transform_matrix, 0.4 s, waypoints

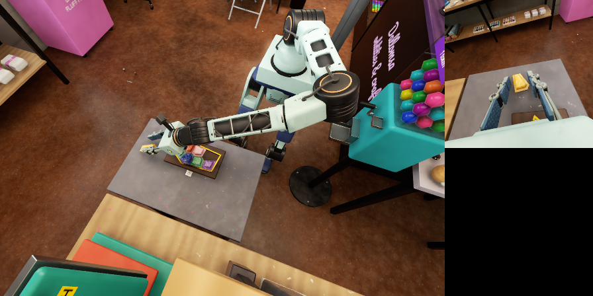R 543 -357 54, 14 -76 -63, -98 -18 0, 45. Base. Camera 757 26 745, -41 -17 -90, -42 91 2
matrix: 0.118 -0.983 0.141 0.543 -0.622 -0.184 -0.761 -0.357 0.774 0.002 -0.633 0.054; gripper: 0.045
base: 0.000 0.000 0.000

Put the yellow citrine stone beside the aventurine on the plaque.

matrix: 0.117 -0.983 0.142 0.543 -0.622 -0.185 -0.761 -0.357 0.774 0.001 -0.633 0.042
